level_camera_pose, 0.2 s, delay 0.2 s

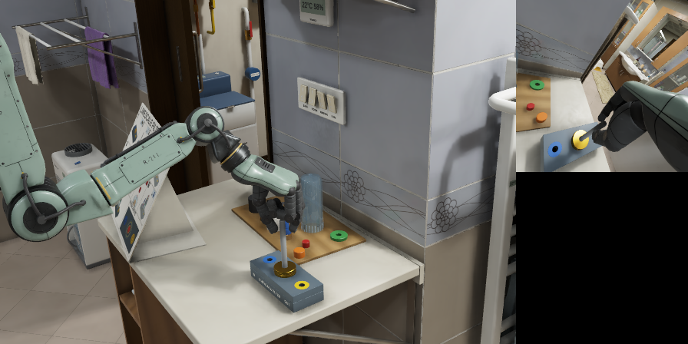R 11 599 1116, 8 100 -3, 97 -9 -22, 10, tips 19 35 148, 21 76 150, 8 52 85, -13 48 76. Base. Camera 753, -3 39 92, 100 7 0
R503650529508600497597491478010t500500500i500500500m500500500r500500500 B500500500

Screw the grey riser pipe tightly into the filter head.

R503650529509600502597491523009t501501500m500500503r500500503
